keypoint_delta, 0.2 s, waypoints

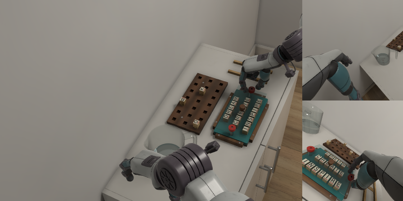R 262 1171 1054, -5 100 0, -92 -5 40, 7, tips 7 38 154, 38 77 155, 9 56 86. L -77 935 528, -1 100 -1, 76 0 -65, 119, tips 22 14 152, 30 -130 154, 6 -130 154. Camera 1242, -7 75 65, 100 9 0

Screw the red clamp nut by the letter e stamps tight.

R500501500493499502507500497t500509499i500492498m500500500 L500500500
